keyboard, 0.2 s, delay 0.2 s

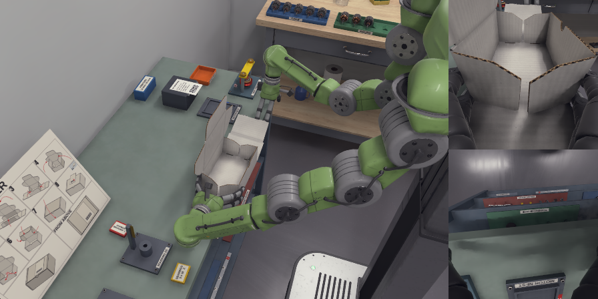R 195 1047 1259, -3 99 -10, -36 -10 -93, 126, tips 18 -101 127, 18 102 129, -18 101 129, -18 -102 129. L 11 1040 873, 36 29 89, 93 0 -38, 126, tips 18 73 146, 18 -72 145, -18 -73 146, -18 73 146. Base. Camera 1921, 2 70 71, 100 -2 0

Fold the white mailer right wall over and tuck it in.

R> a1 L> x12
